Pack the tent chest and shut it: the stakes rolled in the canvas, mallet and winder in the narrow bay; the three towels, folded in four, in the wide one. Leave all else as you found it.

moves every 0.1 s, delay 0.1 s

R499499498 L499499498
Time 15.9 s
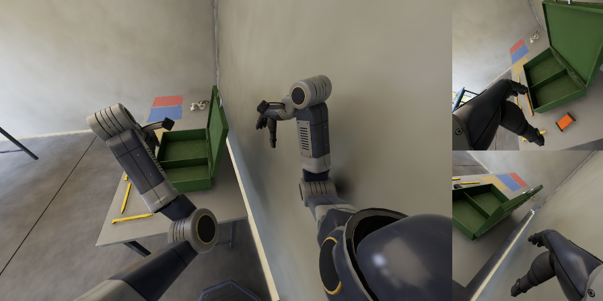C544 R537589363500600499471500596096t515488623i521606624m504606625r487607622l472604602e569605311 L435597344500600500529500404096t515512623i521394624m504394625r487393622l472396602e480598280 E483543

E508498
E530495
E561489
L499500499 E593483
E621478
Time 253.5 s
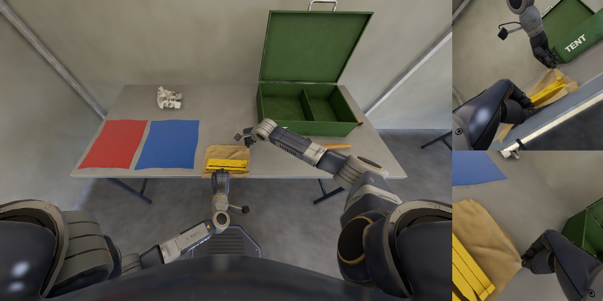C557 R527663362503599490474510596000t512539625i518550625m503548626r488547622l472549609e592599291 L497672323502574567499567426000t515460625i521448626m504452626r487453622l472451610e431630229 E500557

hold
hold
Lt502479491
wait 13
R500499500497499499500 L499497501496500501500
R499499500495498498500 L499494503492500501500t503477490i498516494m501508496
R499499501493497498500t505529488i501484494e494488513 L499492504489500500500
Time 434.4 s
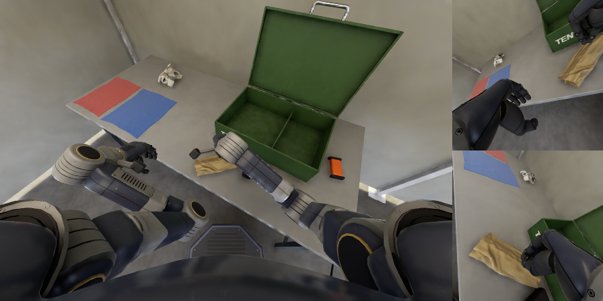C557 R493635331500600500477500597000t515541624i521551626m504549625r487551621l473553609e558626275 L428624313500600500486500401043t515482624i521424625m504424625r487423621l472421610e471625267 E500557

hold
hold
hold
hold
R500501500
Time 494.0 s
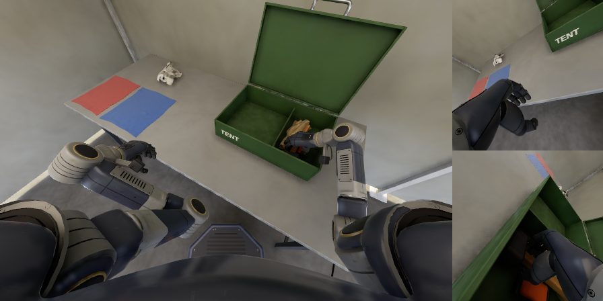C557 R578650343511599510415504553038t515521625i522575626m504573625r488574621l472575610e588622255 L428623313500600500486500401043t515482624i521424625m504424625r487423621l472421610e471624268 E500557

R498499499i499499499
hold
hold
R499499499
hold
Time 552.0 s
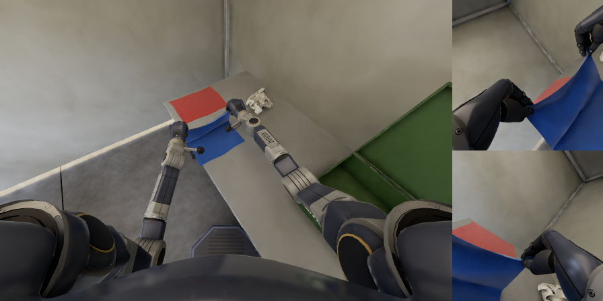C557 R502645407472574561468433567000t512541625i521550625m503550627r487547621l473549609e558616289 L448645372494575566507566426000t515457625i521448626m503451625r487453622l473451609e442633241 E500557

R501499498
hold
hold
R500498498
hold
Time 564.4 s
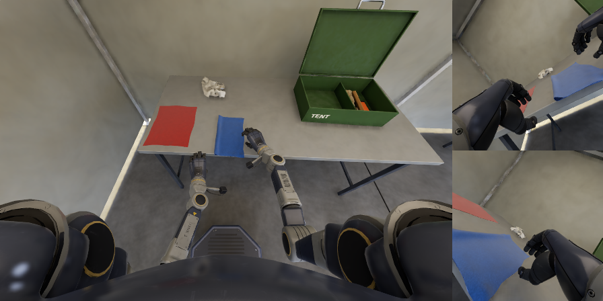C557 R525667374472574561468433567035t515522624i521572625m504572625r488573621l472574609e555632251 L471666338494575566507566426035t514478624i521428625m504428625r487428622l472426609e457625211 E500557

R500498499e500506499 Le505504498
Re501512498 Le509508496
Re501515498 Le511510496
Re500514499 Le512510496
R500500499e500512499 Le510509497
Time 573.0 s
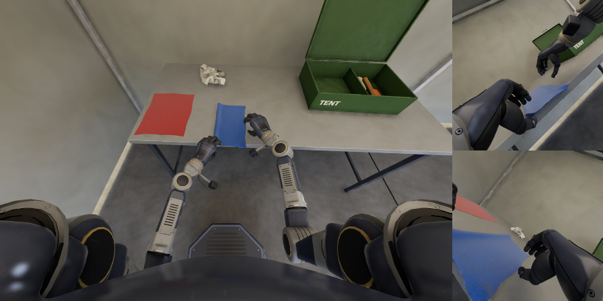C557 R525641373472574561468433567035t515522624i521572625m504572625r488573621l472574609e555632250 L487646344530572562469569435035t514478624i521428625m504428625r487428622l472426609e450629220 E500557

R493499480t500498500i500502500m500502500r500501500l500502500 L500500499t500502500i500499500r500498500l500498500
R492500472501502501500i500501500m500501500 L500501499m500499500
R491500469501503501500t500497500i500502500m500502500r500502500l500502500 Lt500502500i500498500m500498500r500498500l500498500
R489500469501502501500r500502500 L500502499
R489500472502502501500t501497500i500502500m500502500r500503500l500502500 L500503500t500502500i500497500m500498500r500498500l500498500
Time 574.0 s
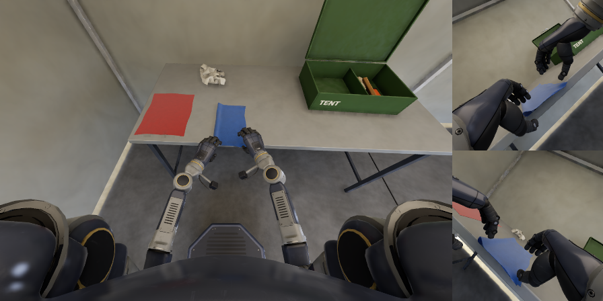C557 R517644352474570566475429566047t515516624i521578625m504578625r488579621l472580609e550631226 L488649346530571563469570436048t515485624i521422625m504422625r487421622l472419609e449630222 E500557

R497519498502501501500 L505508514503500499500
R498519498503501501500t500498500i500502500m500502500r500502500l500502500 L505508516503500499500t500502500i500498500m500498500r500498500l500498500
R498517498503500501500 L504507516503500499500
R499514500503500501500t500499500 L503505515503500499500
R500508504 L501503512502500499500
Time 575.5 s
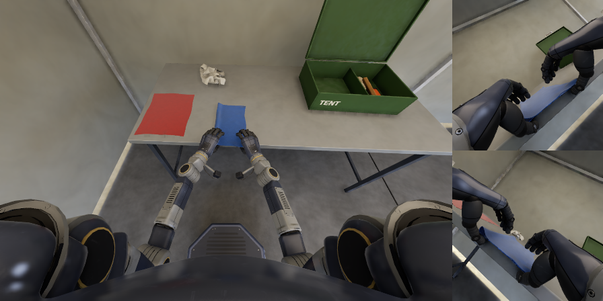C557 R516651359473564572478423560053t515513624i521581625m504581625r488582621l472584609e551632232 L491651360533564569472577442053t515487624i521419625m504419625r487418622l472416609e446633237 E500557

R500494499 L500495499
R500495499
R500497499 L500498499
hold
hold
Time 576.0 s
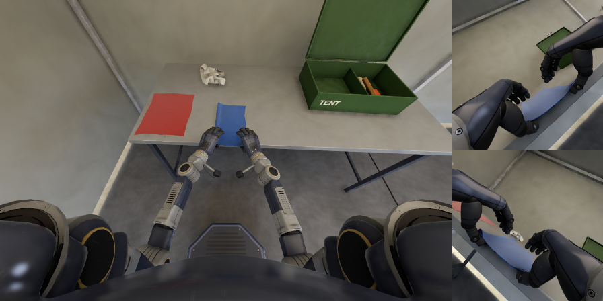C557 R516649359473564572477423560053t515513624i521581625m504581625r488582621l472584609e551632232 L491649360533564569472577442053t515487624i521419625m504419625r487418622l472416609e446633236 E500557

R500498499 L500498500
R500497500i500499500m500499500r500499500l501499500 L500497500499500500500t500499500m500501500r500501500l500501500
R500497500499500499500 L500496500
R500496500t500501500r500497500l500497500 L500496500499500501500m501500500r500503500l500503500
R500496500499500500500t500506500i500498500m500499500r500494500l500494500 L500496500499500501500t501495500i500503500m500501500r500506500l500506500
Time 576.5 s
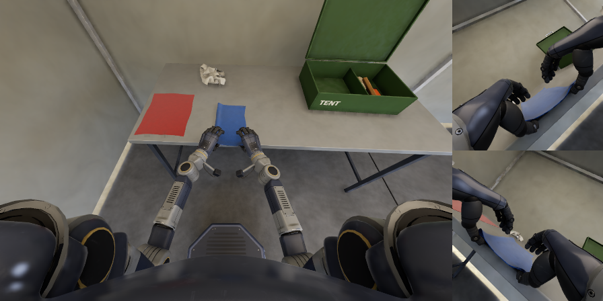C557 R516648359473565571477424561053t515513624i521580625m504581625r488581621l473583609e552632232 L491648361533565568471576441052t515487624i521419625m504419625r487419622l472417609e446633237 E500557

R500498500498500499500t500503500i500497500m500497500r500498500l500498500 L500497501498500501500t500497500m500503500r500502500l500502500
R500498501498500499500t500505500m500498500r500496500l500496500 L500499501498500501500t500495500m500502500r500504500l500504500
R501498501498500499500t500507499i500496499m500497499r500496500l500496500 L500499502498500501500t500492499i500503500m500502500r500503500l500503500
R501499501t501508499i500495499m500497499r500495500 L500499502i500503500m500502500
R500500501499500500500t500501500i500497500m500497500r500499500l500499500 L500498503499500501500t500492499i500503500r500502500l500502500
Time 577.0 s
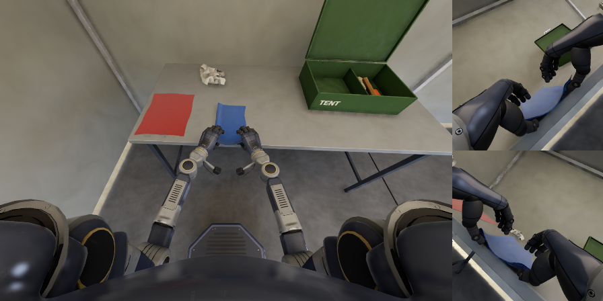C557 R517648360474568569476427564039t515522624i521575625m504577625r488574621l473576609e552632234 L491648361532568566470573438047t516484624i521424625m504422625r487425622l472424609e445633238 E500557

R500501501498500500500t500501500m500499500r500498500l500498500 L500498504t500492499i500502500m500502500r500502500l500502500
Rt500506499i500497500m500498500r500498500l500498500 L500499504499500501500t499491499i500502500m500502500r500502500
R501500501499500499500t500499500i500501500m500500501r500497500l500497500 L500500504t499490499
R501501501499500499500t500504500i500498500m500498500 L500500505i500502500r500502500l500501500
R500501501t500497501m500497500r500501500l500501500 L500500505500499500500t499490499m500501500l500502500
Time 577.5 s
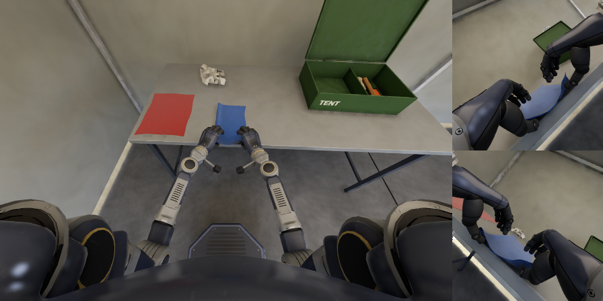C557 R517648361475570567475428565036t515524624i521574625m504575625r488571621l472573609e552632235 L490649362531571564469571436044t517485624i521427625m504425625r487428622l472426609e445633240 E500557

R500502501499500500500t500503500m500499499r500499500l500499500 L500500505
Rt501510498i500495499m500497499r500498500l500498500 L500499505501500500500t498490499i500501500
Rt500502500i500499500m500499500r500497500l500497500 Lm500501500r500501500
Rt500496501m500498501r500502500l500502500
Ri500502501 Lt497489499
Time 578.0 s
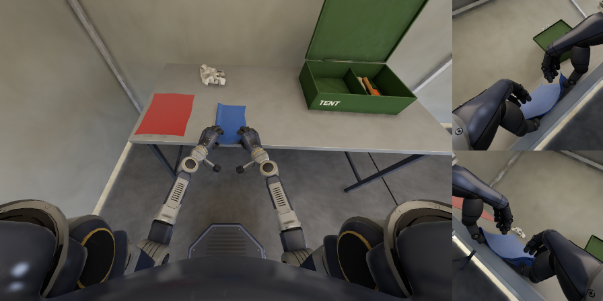C557 R517649361475570566475429566029t516527624i521570625m504572625r488569621l472571609e552633236 L490649363531572563469570435042t518484624i521428625m504426625r487430622l472427609e445633240 E500557

Ll501501500
hold
Li500501500m500501500
R500501501
Lt497489499r500501500
hold
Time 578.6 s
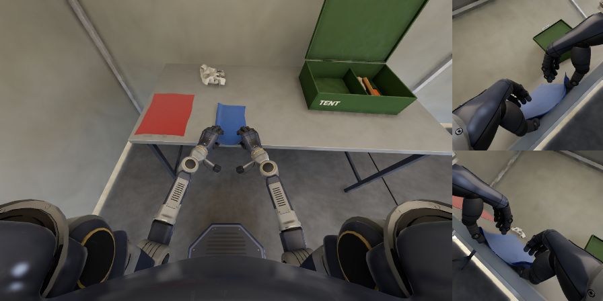C557 R517649362475570566475429566033t515523625i521571625m504571626r488572621l472574609e552633236 L490649363531572563469570435041t519484624i521429625m504427625r487431622l473428609e445633240 E500557

hold
Ll500501500
L501499504t497488499
L501498502
L501496501i500501500
L501495500m500501500r500501500l500501500
L500495499i500501500
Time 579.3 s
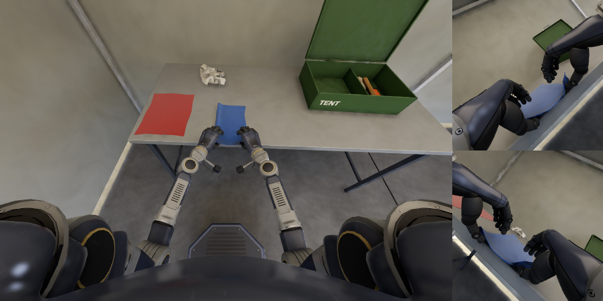C557 R517649361475571566475429566033t515523625i521571625m504571626r488572621l472574609e552632235 L490649361530572563469570435039t518483625i521430625m504427625r487431622l473429609e445633239 E500557

L500495500t498489499i500501500m500502500r500501500
L500496502t498489499i500501500r500501500l500501500
L500498503t499491499i500502500m500502500r500502500l500502500
L501501502t499503500i500499500m500501500r500497500l500497500
L500501502
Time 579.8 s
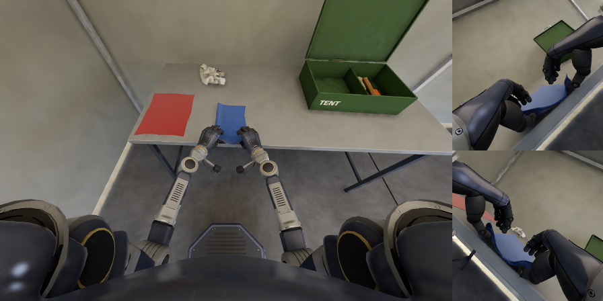C557 R517649361475571566475429566033t515523625i521571625m504571626r488572621l472574609e552632235 L490648362530571564469571436026t516471624i521431625m504430625r487433622l473431610e445633239 E500557

L500501501
hold
hold
hold
R500500499499500499500t500501500i500498500m500499500r500498500l500498500 L500499499499500501500t500498500r500506500l500505500
R500500499497500499500t500504500i500496500m500496500r500496500l500496500 L500500499497500502500t501493499i500503500m500502500
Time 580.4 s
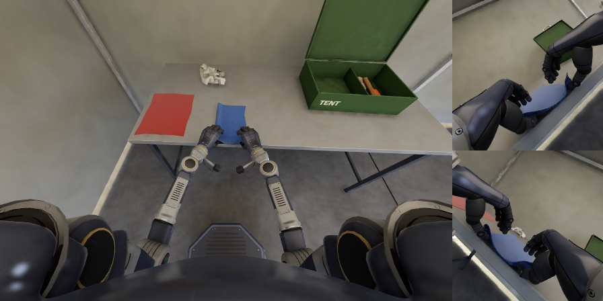C557 R517649361475571566475429566033t515523625i521571625m504571626r488572621l472574609e552632235 L490648363530571564469571436032t515476624i521430625m504430625r487429622l473427609e445633240 E500557

R500500499496500499500t500506499i500498499m500498499r500493500l500493500 L500501499496500502500t500499500i500499500m499500500
R501501499496500498500t500503500i500497500m500497500r500498500l500497500 L500501499496500502500t500495500i500503500m500502500l500502500
R501502499496500498500t500502500m500499500r500494500l500495500 L500501499496500502500t499500501m500503500
R501501498496500499500t500506499i500496500m500498500r500496500 L499501499496500502500t500497500i500504500m500505500r500503500l500503500
R501500498497500499500t500504500i500495500m500495500 L499501498t500497500i500504500m500505500
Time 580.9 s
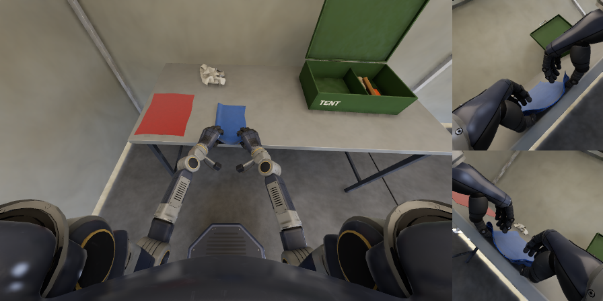C557 R517650361477576561473435571024t515528624i521567625m504567625r488565621l472567609e552633236 L490649363527577558467564431024t515472624i521432625m504433625r487435622l472433610e445633242 E500557

R500500498t500502500i500499500m500499500r500497500l500497500 L500501498499500501500t500496500i500504500m500505500r500504500l500505500
R500501498499500500500t500506498i500497499m500498499r500497500l500497500 L500501498499500500500i500504500m500505500
R500502497499500500500t499503500i500495500m500495500r500495500l500495500 L499501498499500500500t500497500i500504500m500505500r500504500l500505500
R501501497i500496500m500495500 L499501497t500496500i500504500m500504500
R501501497r500496500l500496500 L499501497t500496500i500504500m500505500r500504500l500504500
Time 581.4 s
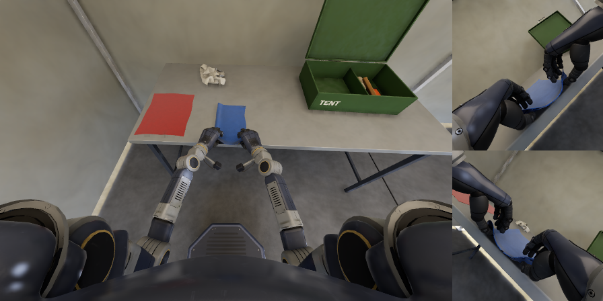C557 R517651360478578558473438573013t515535623i521562625m504564625r488560621l472562609e552633236 L490650362527578556466562429014t515468624i521438625m504440625r487440622l472438610e445633241 E500557

Rt500502501i500496500m500495500 L499501497t500496500i500504500
R500501498499500499500t500503500i500496500r500495500l500494500 Lt500496500i500505500m500505500r500505500l500506500
R500501497t500504500i500496500m500495500r500495500 L499500498499500500500t500496500i500505500m500505500r500505500l500506500
Rt500505500i500495500m500495500r500495500l501494500 L499500498t500496500i500505500m500505500r500505500l500506500
Rm500495500r500495500l501494500 Lt500496500i500505500m500505500r500506500l501506499
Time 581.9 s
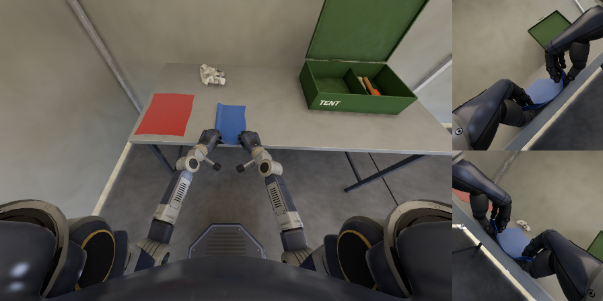C557 R518652359479579558472439574004t515537624i521556625m504556625r488554622l472555609e552632235 L489651361527579556466562429001t515462624i521444625m504447625r487446622l472445610e445633240 E500557

Rt500504500i500495500m500495500r500495500 Lt500494500i500506500m500506500r500506500
Rt500506500i500494500m500494500 Lt500493499i500507498
Rt500507500i500493499m500494500 Lt500493498i500505498m500503498
Rt500507499i500495499m500498499 Lt501484495i499508497m501506497
Rt501514496i499491497m500494497 Lt502477492i499511496m501508496
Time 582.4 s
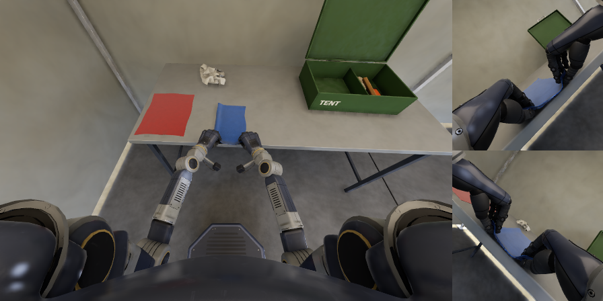C557 R518651359479579558472438574000t515538626i522553626m504552628r488547622l473549609e552632235 L489651361527579556466562429000t515463626i521449626m503449627r487453622l473451609e445633240 E500557

Rt502523492i498486494m501491495 Lt502474490i498512495m501509495
Rt502527490i498484493m501489495 Lm501509495
Ri498484494
Ri496485494
Ri492487495
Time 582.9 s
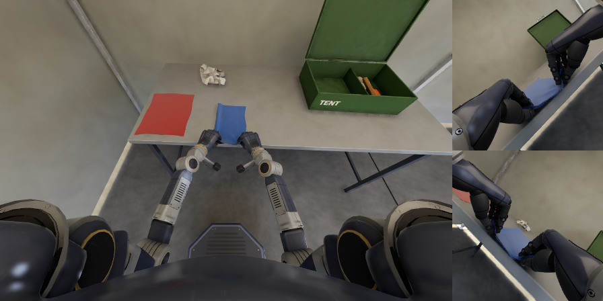C557 R518652359479579558472438574000t515541626i527550626m503551627r488547622l473549609e552632235 L489651361527579555466561429000t515461626i519448626m504450627r487453622l473451609e445633240 E500557

hold
Ri496485494
hold
R501499499
hold
R501497497 L500497497501500500500
R501493495501500500500 L499493495
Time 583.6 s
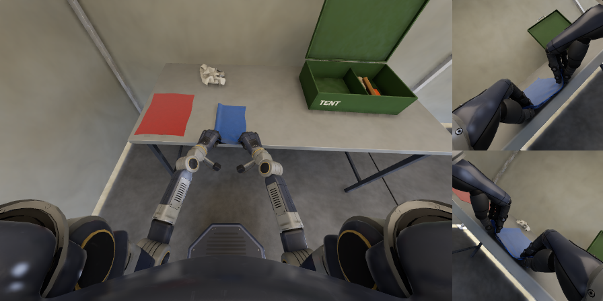C557 R518651358478579558472439574000t514541626i523552626m503551627r488547622l473549609e552632234 L489651360527579556466562429000t515461626i519448626m504450627r487453622l473451609e445633240 E500557

R501490492502500500500 L499490492502500500500
R500488490502500500500 L499488490
R500486489502500500500 L498486489502500500500
R501486488 L498486488
R501487488501500500500 L499487488501500500500
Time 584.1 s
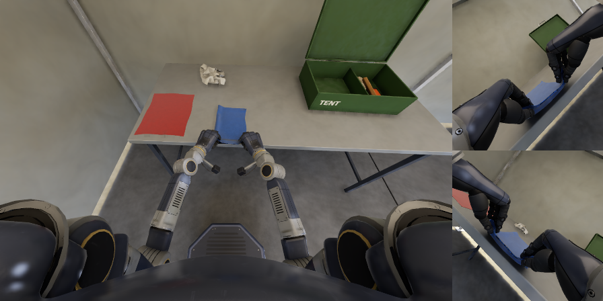C557 R518645353478577560472436572000t514541626i523552626m503551627r488547622l473549609e551632229 L489644356527577558466564431000t515461625i519448626m504450627r487453622l473451609e446632235 E500557

R500487489 L499488489
R500488488 L499487488
R500487487 L499487487
R500487485 L499487486
R500487485 L499487485
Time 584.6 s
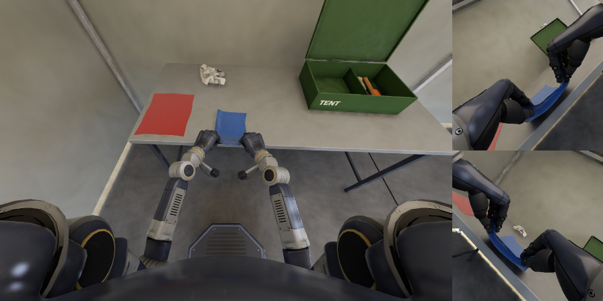C557 R518638347478577560472436571000t514541626i523552626m503551627r488547622l473549609e550630223 L488638349527577558466564431000t515461625i519448626m504450627r487453622l473451609e447632229 E500557

R499487485 L499487485
R499487485 L499487484
R500488484 L499487484
R500488484 L499488485
R500488486 L499489486
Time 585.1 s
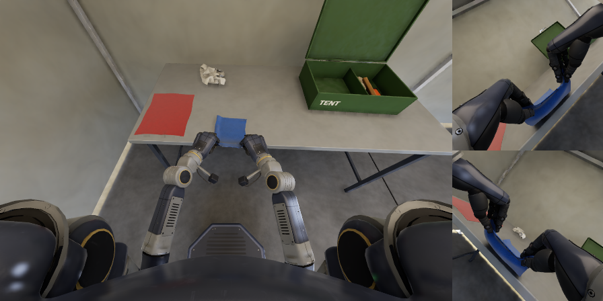C557 R518632340478577561472436571000t514541626i523552626m503551627r488547622l473549609e548628217 L488632342527577558466564431000t515461625i519448626m504450627r487453622l473451609e448630223 E500557

R499489487 L499489486
R499491487 L499490487
R500491488 L499491489
R500493490e494495491 L499493491
R500495492e494496493 L500495492
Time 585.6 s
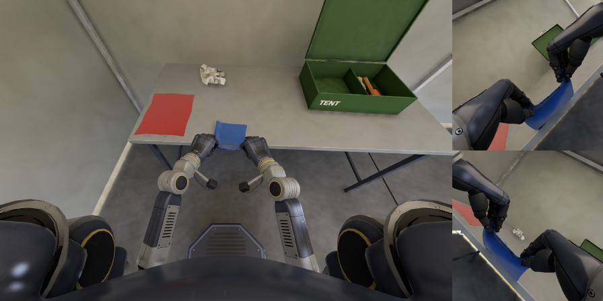C557 R517627333478577560472436571000t514541626i523552626m503551627r488547622l473549609e546625210 L488626335527577558466564431000t515461625i519448626m504450627r487453622l473451609e450628216 E500557

R500496495e498498496 L500497494
L500498497
hold
hold
R500497504498500500500 L500496504499500500500
R501493508497500500500 L500493509497500500500
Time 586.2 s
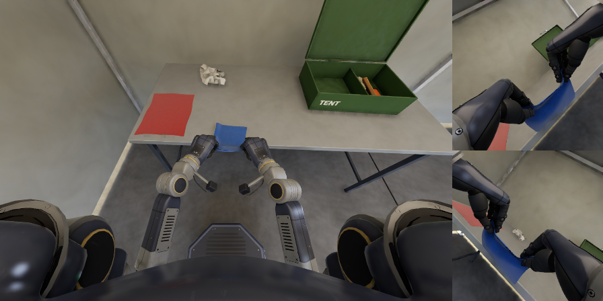C557 R517626332478577560472436572000t514541626i523552626m503551627r488547622l473549609e546625211 L488625334527577558466564431000t515461625i519448626m504450627r487453622l473451609e450628217 E500557

R501491513495500500500 L501492514494500501500
R501491516493500500500 L501491517492500501500
R501492518491500500500 L500491518491500500500
R501492519490500501500 L500492519490500500500
R502494519489500501500 L501494519490500501500
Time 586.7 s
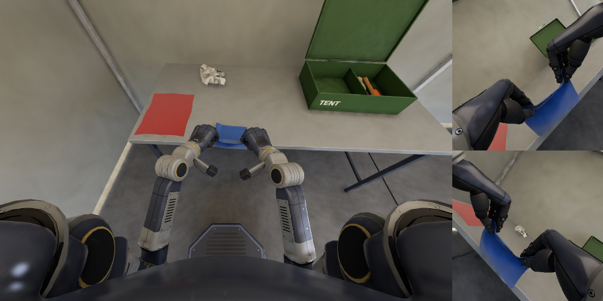C557 R517622340478584550472446579000t514541626i523552626m503551627r488547622l473549609e550632231 L488621342526584547466554423000t515461625i519448626m504450627r487453622l473451609e445633238 E500557

R502497519488500500500 L501496519489500501500
R501499519487500500500 L501498520487500501500
R501499520486500501500 L500499521485500501500e486489554
R501499520485500501500 L500500520485500501500
R501500519486500500500 L500501519486500501500
